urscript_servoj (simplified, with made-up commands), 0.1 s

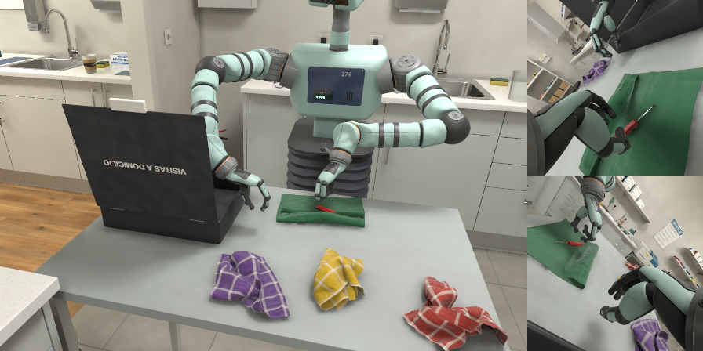R joints 96 49 -121 63 -4 56 60, 594 -164 67, 4 26 -97, 18 95 26, 22, tips 13 22 104, 18 57 105, 3 57 105. L joints 70 38 -76 112 56 -84 96, 466 4 35, 5 -2 -100, -91 40 -5, 11, tips 15 -23 90, 15 -56 92, 5 -37 63. Torso joints 249. Base. Camera 1502 36 598, -88 -18 -43, -20 98 1
right: servoj([1.6777, 0.8582, -2.1140, 1.0963, -0.0633, 0.9697, 1.0447])
right: rq_move(184)
right: set_thumb([0.013, 0.022, 0.104])
right: set_index([0.018, 0.057, 0.105])
right: set_middle([0.003, 0.057, 0.105])
left: servoj([1.2304, 0.6654, -1.3207, 1.9592, 0.9700, -1.4595, 1.6810])
left: rq_move(221)
left: set_thumb([0.015, -0.023, 0.090])
left: set_index([0.015, -0.056, 0.092])
left: set_middle([0.005, -0.037, 0.063])
set_torso([0.249])
set_base([0.000, 0.000, 0.0000])

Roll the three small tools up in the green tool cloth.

right: set_thumb([0.013, 0.021, 0.105])
right: set_index([0.018, 0.057, 0.106])
right: set_middle([0.004, 0.058, 0.105])
left: servoj([1.2407, 0.6636, -1.3221, 1.9274, 1.0092, -1.4264, 1.6292])
left: rq_move(220)
